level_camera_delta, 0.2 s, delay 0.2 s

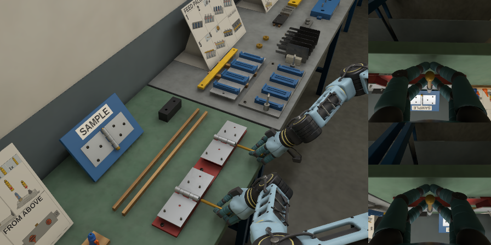R 251 945 907, -52 80 29, -49 1 -87, 0, tips 19 -6 131, 19 7 131, -19 12 131, -19 -10 131. L 117 943 673, -51 81 29, -49 0 -87, 0, tips 19 7 131, 19 -6 130, -19 -11 131, -19 11 131. Base. Camera 980, 0 66 75, 100 0 0

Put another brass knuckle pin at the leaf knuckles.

R491500505500501500500t500502499i500497499m500494498r500506498 L491500505500501500500t500498500i500502499m500506498r500494498 B500500500
